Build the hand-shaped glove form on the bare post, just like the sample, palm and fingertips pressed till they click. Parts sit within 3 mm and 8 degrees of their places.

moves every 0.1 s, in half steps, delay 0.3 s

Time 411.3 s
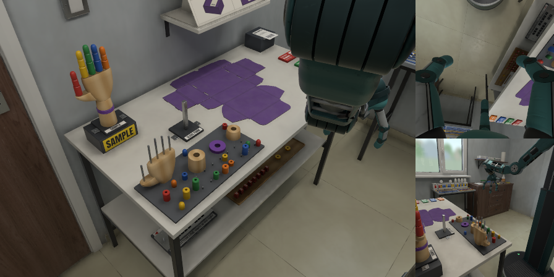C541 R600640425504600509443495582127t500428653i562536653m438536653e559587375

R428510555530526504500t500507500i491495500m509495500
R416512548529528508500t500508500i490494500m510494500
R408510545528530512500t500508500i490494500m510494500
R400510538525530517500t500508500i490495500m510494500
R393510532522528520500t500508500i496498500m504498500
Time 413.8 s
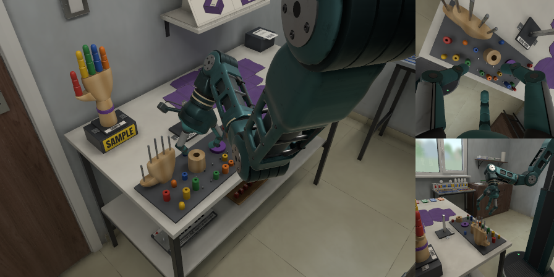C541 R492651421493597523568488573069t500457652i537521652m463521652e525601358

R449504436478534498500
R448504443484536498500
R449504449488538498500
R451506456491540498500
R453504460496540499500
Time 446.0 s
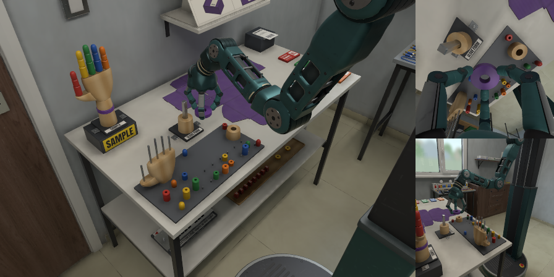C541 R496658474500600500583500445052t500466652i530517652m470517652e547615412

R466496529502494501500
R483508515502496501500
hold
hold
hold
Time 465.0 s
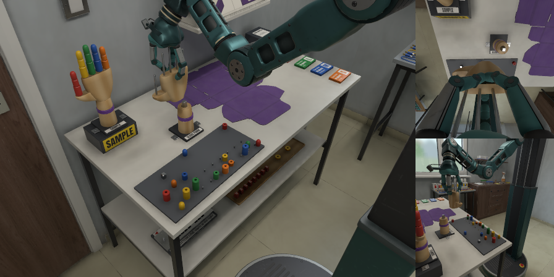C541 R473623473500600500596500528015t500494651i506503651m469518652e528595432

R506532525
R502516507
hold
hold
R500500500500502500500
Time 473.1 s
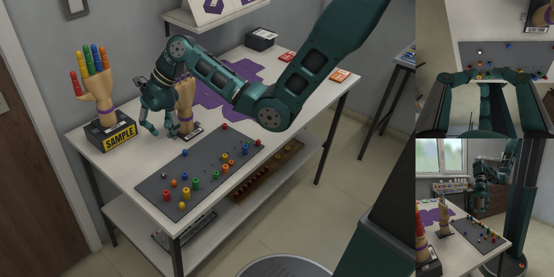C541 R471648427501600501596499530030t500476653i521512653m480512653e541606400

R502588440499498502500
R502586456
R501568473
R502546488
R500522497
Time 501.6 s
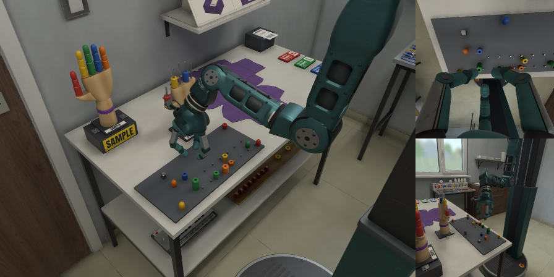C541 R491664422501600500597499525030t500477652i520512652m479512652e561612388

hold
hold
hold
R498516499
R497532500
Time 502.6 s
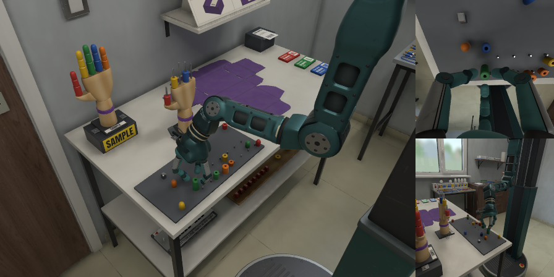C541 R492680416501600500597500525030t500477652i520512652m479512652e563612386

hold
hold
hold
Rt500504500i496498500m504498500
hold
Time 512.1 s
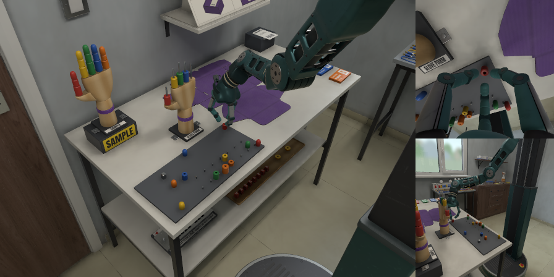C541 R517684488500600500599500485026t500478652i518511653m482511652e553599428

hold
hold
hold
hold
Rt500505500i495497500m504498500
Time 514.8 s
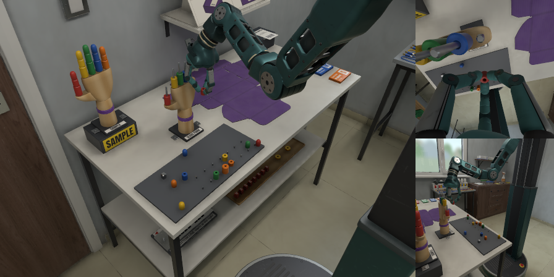C541 R496641477500600501600500505012t500486651i512507652m487508652e545600422

R421454478498460499500
R435470502500460500500
R455488528499464502500
R473506540499470502500
R490518535499482502500
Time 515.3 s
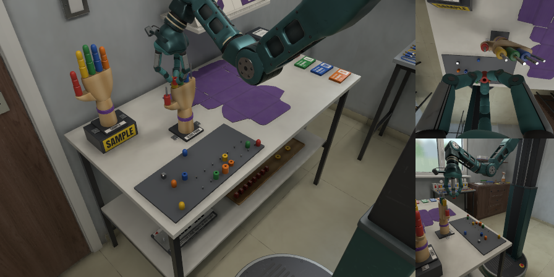C541 R475626467501600500592499539012t500486651i512507652m487508652e531591427

R498520522502490501500
hold
R500504503
hold
hold
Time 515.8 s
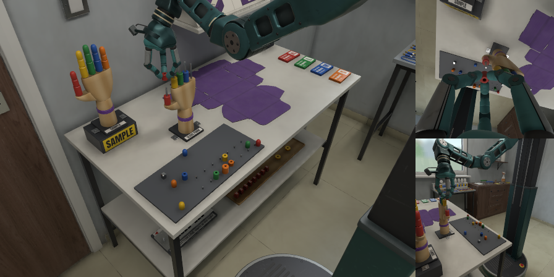C541 R468627474500600500581500559012t500486651i512507652m487508652e524580435

R502512501
R502526501
R502534501
R500536500
R500544500
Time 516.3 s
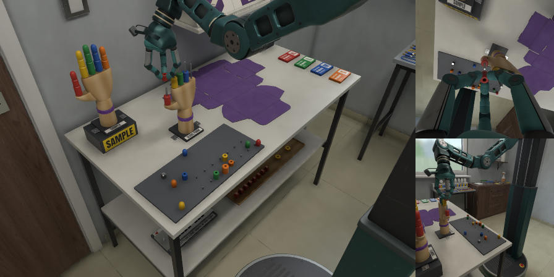C541 R468628475500600501581500559012t500486651i512507652m487508652e524580435

R500548500
R500538500
R500522500
R500510500
hold
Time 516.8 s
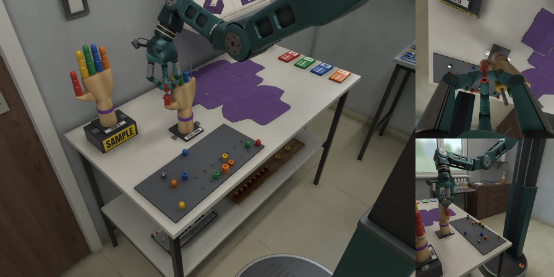C541 R468639475500600500581500559012t500486651i512507652m487508652e525581434

hold
hold
R500498500t500505498i493496497m508495496
Rt500499500i499500500m501500500
R500496500i501500500m499500500
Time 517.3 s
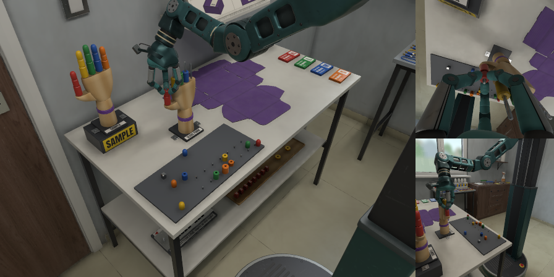C541 R468642475500600501581500559012t500486651i512507652m487508652e525581434

R500492500t500499500i501501500m499501500
R500474500t500498499i502501499m499501499
R500452497t500497499i502501499m498501499
R502426494500502500500t500497500i502501500m497501500
R505408484498504499500i504502501
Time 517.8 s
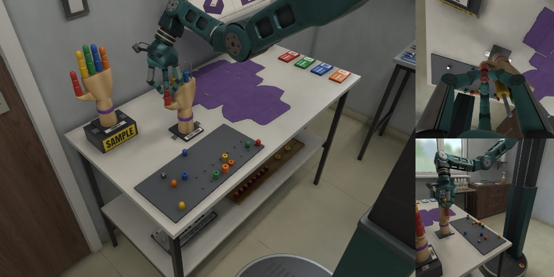C541 R468640475500600500581500559016t500483652i513508652m485509652e525581434

R516410464498508499500t500498501m498501501
R529432444500510500500
R546484432500500500500t500498501i502501500
R558530434498488499500
R559566445498482499500
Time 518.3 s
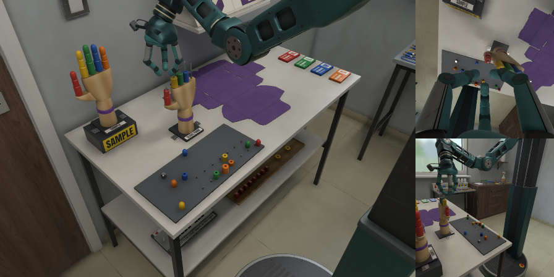C541 R470621470500600500583500556023t500480652i517510652m482510652e525583433

R555582460498480499500
R552592470498482499500
R553592475498486499500
R560588476500486500500
R567582477500482500500
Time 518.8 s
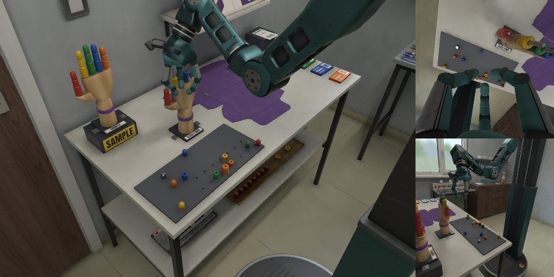C541 R484632456500600500576500565026t500478652i519511652m482510652e536597421

R574578477500480500500
R575576480500480500500
R573578482500480500500
R566580484500482497500
R553582488500484497500
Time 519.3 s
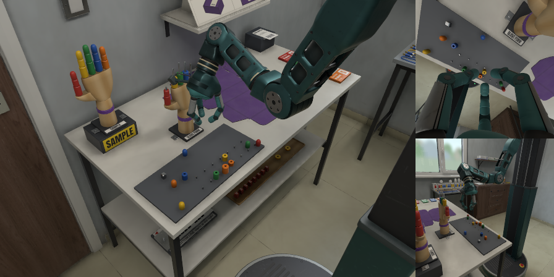C541 R500654450499600500566500575026t500478652i519511652m482510652e548605411

R539578493500488500500
R522562495
R510542497
R502520501501500498500
hold
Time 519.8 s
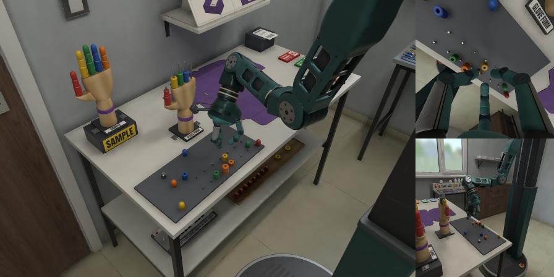C541 R515674447500600499555501584026t500478652i519511652m482510652e555609404

hold
hold
hold
R501522498
R502544497
R501550498
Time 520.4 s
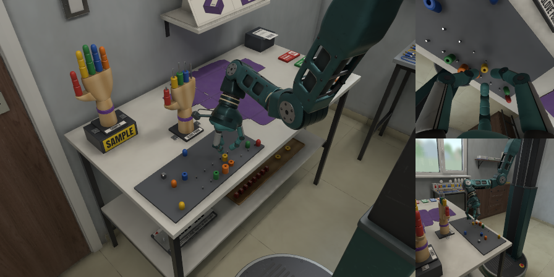C541 R515678447500600500555500584026t500478652i519511652m482510652e556609404

R500540500
R500524500
hold
hold
hold
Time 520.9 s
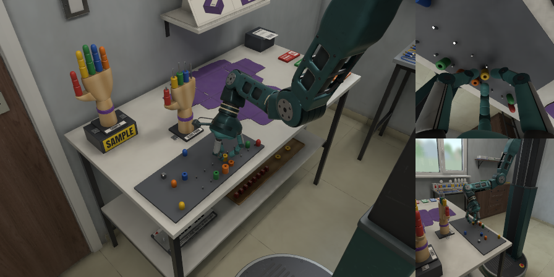C541 R515686446500600500555500584026t500478652i519511652m482510652e555608406

hold
Rt500503500i498499500m502499500
Rt500505500i496498500m504498500
Rt500505500
Rt500505500i496498500m504498500
Rt500501500i498499500m501499500
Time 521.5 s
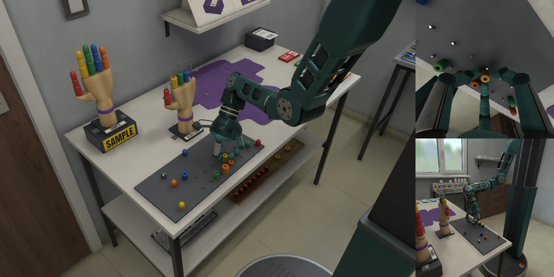C541 R515688446500600500555500584024t500480652i518510652m483510652e555608406

Rt500503499i495497498m505497498
Rt500508496i490494494m511494494
Rt500513493i484491490m516491490
R499496502i485491491
R495474503500502500500t500511495m514492492
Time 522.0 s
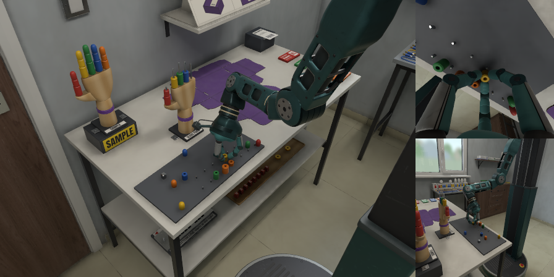C541 R515688446500600500555500584014t500485652i514508652m487508652e555608406

R491448508500504500500t500510495
R481422518500512500500
R469404529500518500500
R457396538500522500500
R452400541500524500500
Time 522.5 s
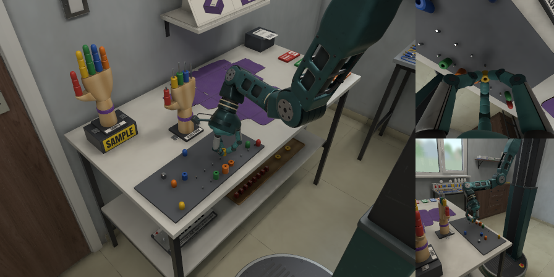C541 R514680448500600500556500583012t500486651i513508651m488507651e555608406

R449402541500524500500
R448404543500524500500
R447404545500524500500
R445406543499524502500
R444406545499524502500
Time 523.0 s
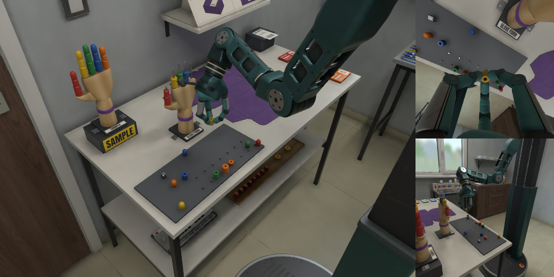C541 R503655457500600501572500570012t500486651i513508651m488507651e550605412

R443408546500526500500
R441410548500526500500
R441412548500524500500
R441418548500522500500
R444428545502520501500
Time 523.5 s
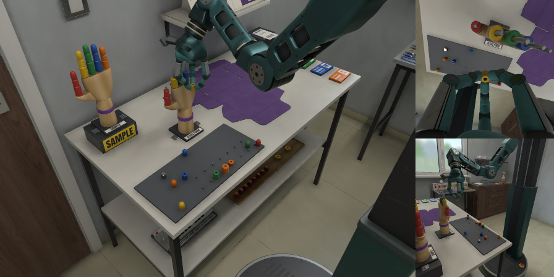C541 R488631469500600500585500552012t500486651i513508651m488507651e539596425

R457456535502514501500
R471482523502510501500
R486498512
hold
hold
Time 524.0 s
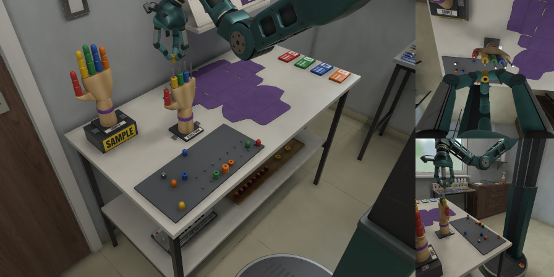C541 R475614480500600500593500537012t500486651i513508651m488507651e528582437

hold
R500512500
R500526500
R501534498
R500536500
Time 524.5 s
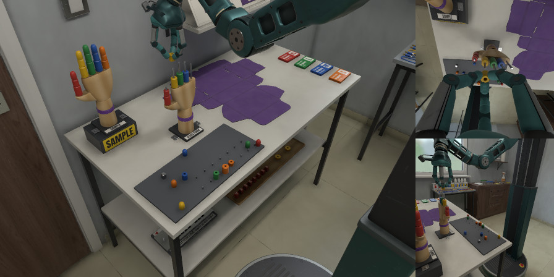C541 R474614481500600500593500536012t500486651i513508651m488507651e527580437

R500544500
R502552501
R502542501
R500524500500500500500
hold
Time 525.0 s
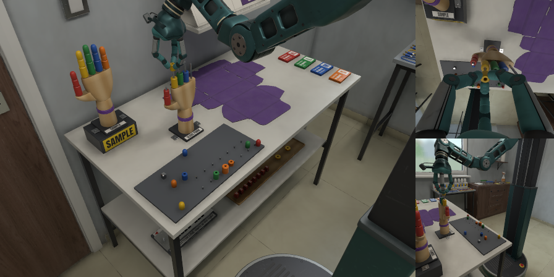C541 R474624481500600500593500536012t500486651i513508651m488507651e528583436

R500504500
Rm514493493
hold
Rt500508496i489493494m510495495
R500498500t500503499i496498498m504498498
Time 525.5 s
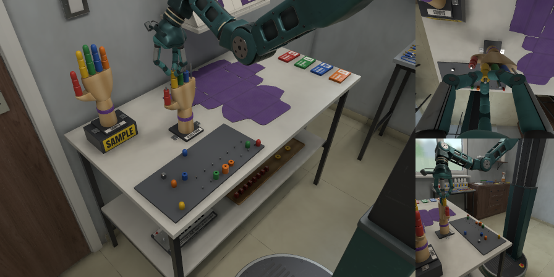C541 R474628481500600500593500536012t500486651i513508651m488507651e529584435

R500496500t500499500i501500500m500500499
Rt500499500m499501500
R500492500t500498500i501501500m499501500
R500474500t500498500i502501500m498501500
R500452500t500497500i503502500m497502500
R503424502t500497500
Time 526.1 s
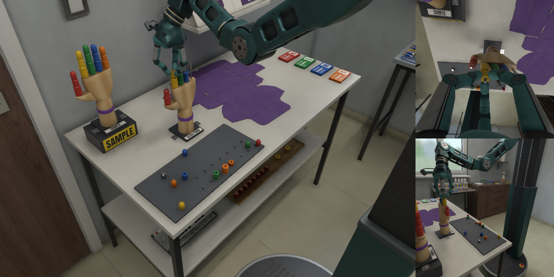C541 R474628481500600500593500536015t500485652i515509652m486508652e529584435

R509410502t500497500m497502500
R527434498t500497500
R542478492498502499500
R546538483m499501501
R537576476
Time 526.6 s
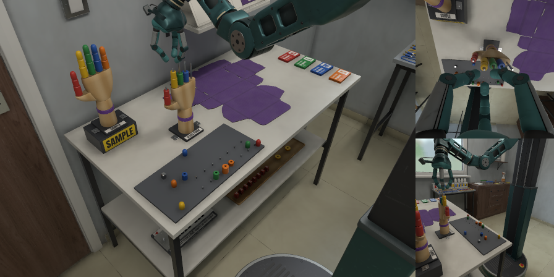C541 R475614481500600501593500536023t500481652i518510652m483510652e528581437

R529598464
R520598455
R514596447
R508592442
R500588439
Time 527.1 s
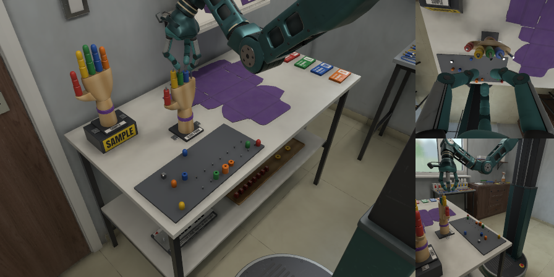C541 R484623476500600500594500535026t500479652i518511652m481511653e535590432

R494586434500502500500
R484580431500504500500
R476576424500504500500
R475568419502506501500
R478562411502508501500
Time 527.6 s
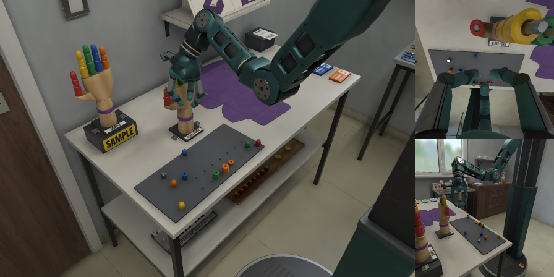C541 R486647461500600500594500534026t500479652i518511652m481511653e542602416

R489554407499508502500
R502550407499506502500
R511554419500506500500
R514560437
R509554463499502502500
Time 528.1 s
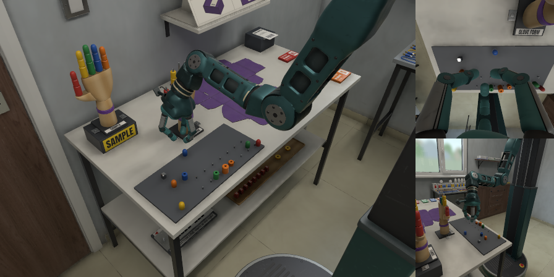C541 R480664440500600500596500529026t500479652i518511652m481511653e547608401

R504540485499502502500
R500520497
R500508500
hold
hold
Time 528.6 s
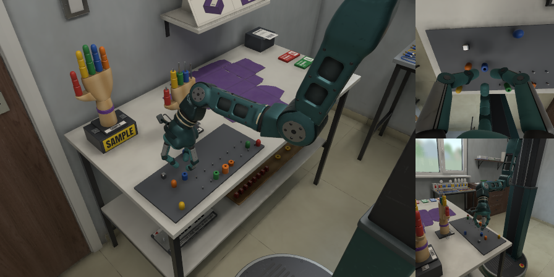C541 R483677426500600500597500526026t500479652i518511652m481511653e553610393

hold
hold
R502498501
hold
hold
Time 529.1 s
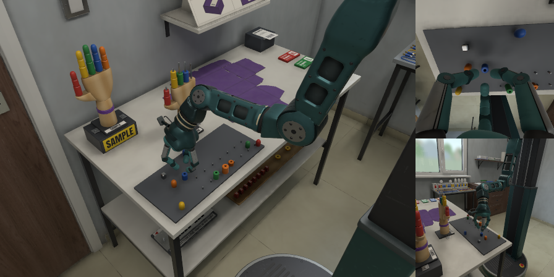C541 R483678426500600500597500526026t500479652i518511652m481511653e553610393

hold
R501522498
R501544498
R501548498
R500538500
R500522500
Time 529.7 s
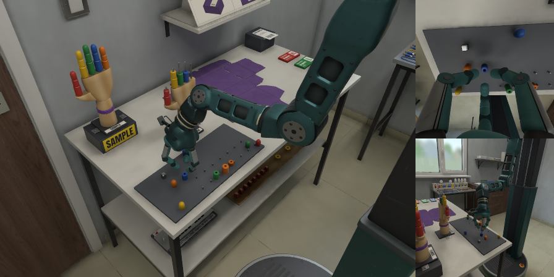C541 R483679426500600500597500526026t500479652i518511652m481511653e553610393

hold
hold
hold
R500500500t500504501i497498501m505497500
hold
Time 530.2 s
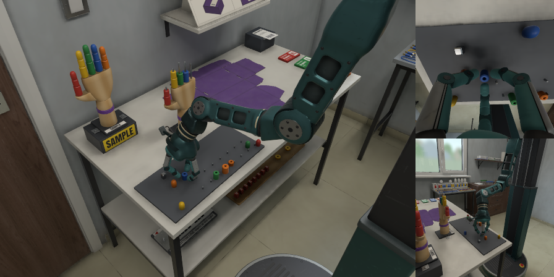C541 R483687426500600500597500526026t500479652i518511652m481511653e552610395

Rt500504500i496498500m505497500
Rm502499499
Rt500505498i493496497m506496497
Rt500510496i488493494m512493494
Rt500513494i484491491m516491491
hold
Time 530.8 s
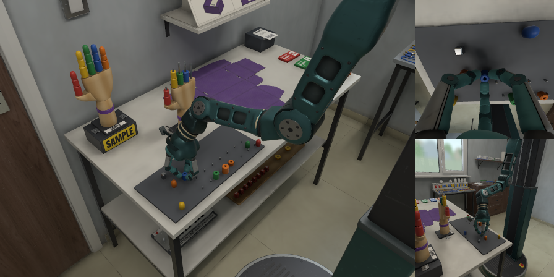C541 R483687426500600500597500526017t500483653i515509653m486508653e552610394

R499488504
R500466510
R500440526
R502418542
R500406558
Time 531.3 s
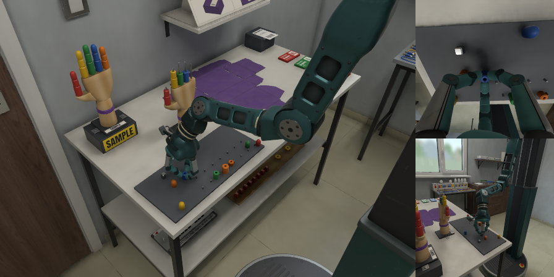C541 R483686426500600500597500526012t500485652i512507652m488507652e552610394

R499406566
R499408568
R499410568
R499410568
R499408568
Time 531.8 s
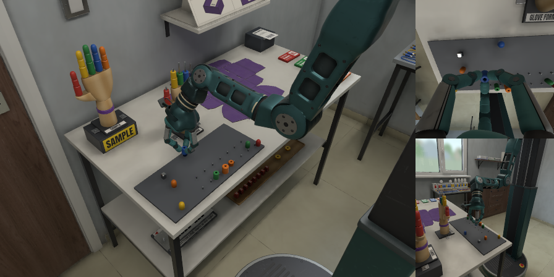C541 R483666437499600500597501526012t500485652i512507652m488507652e550609399

R499408568
R499410568
R500412571
R500414574
R499416578
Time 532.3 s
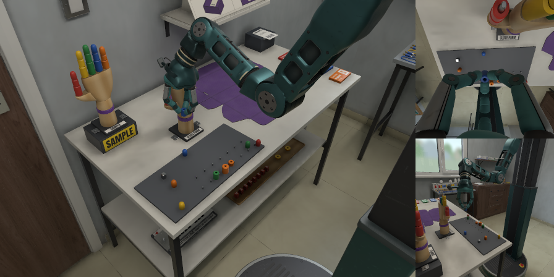C541 R483643455500600500597500526012t500485652i512507652m488507652e542603412

R499420581
R498428583
R499438581
R498458570
R500484548
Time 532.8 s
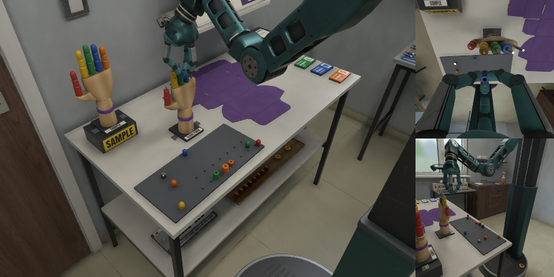C541 R483621474500600500597500526012t500485652i512507652m488507652e535591430

R500502526
hold
hold
Ri485493491m516491490
Ri485493491
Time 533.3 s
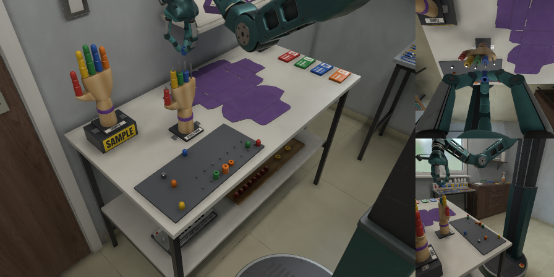C541 R483613490500600499597500526012t500485652i512507652m488507652e532579442

R499508502i485493491
R499520502i486493492
R500530500i486493492
R500532500i486493492
R500540500i486493492
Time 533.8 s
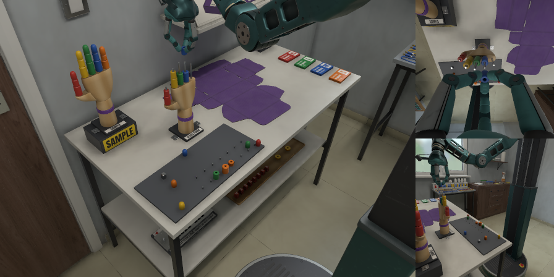C541 R483613490500600500597500526012t500485652i512507652m488507652e532579442

R501552498i486493492
R501550498i486493492
R500534500i486494492
R500516500i486494492
Ri485494492
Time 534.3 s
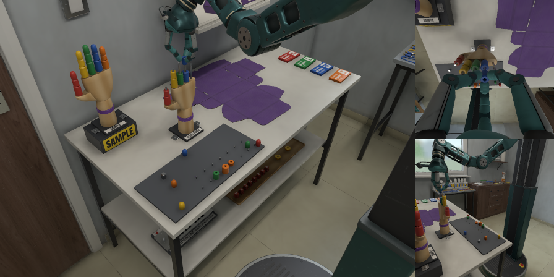C541 R483623490500600500597500526012t500485652i512507652m488507652e533582440

Ri485494492
Ri485494492
R500500500i485494492
Rt500506498i492497497m508495496
R500498500t500501500i499500500m501500500
R500496500t500499500i501500500m499500500
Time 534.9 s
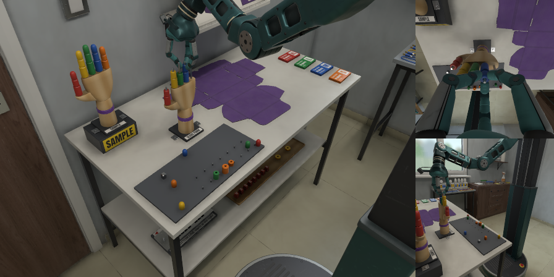C541 R483627490500600500597500526012t500485652i512507652m488507652e533583439

R500496500t500499499i501501499m499501499
R500482500t500498499i501501499m499501499
R501460498t500497500i502501500m498501500
R503430492t500496500i503502500m497502500
R509408482m497502500
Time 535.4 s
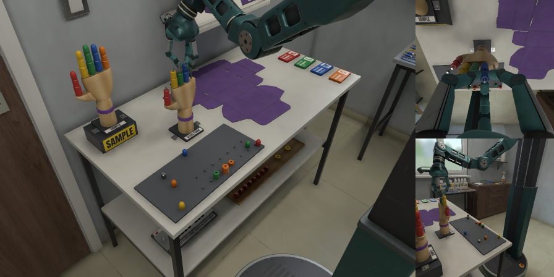C541 R483627490500600500597500526016t500483652i514508652m486508652e533583439

R520420459t500498500i502501500
R532464428500498500500i502501501m498501501
R539514406
R540546401498498499500
R536566406498498499500
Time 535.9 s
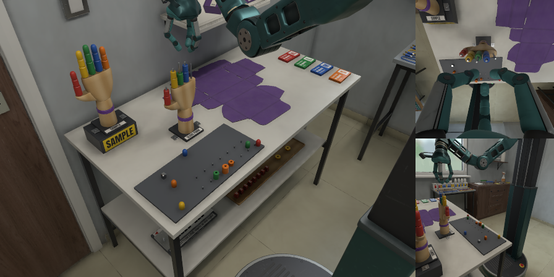C541 R486609484500600500597500526024t500479652i517510652m482510652e533582440

R532576411498498499500
R531582420498498499500
R528586426
R526592432498498499500
R524596435500498500500
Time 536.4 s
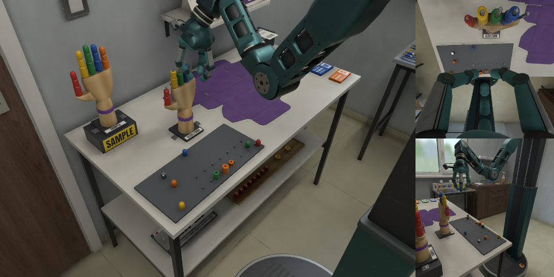C541 R495623460500600501596500527026t500479652i518511653m481511653e542599421

R523598439500498500500
R522598441500498500500
R523598439500498500500
R524598437500498500500
R522594441
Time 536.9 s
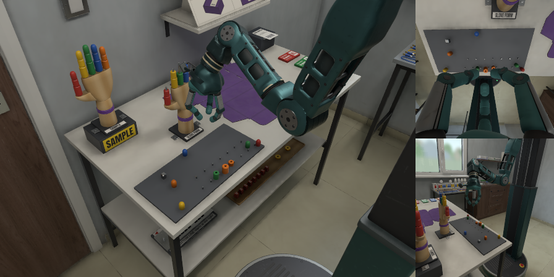C541 R501647443500600500596500529026t500479652i518511653m481511653e555609400

R519590447500498500500
R514578460
R510560477
R505536491
hold
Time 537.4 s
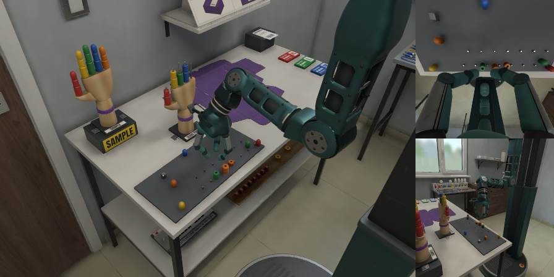C541 R507671429501600500595499530026t500479652i518511653m481511653e566612385

hold
hold
hold
R498520499
R498540499
R500546500
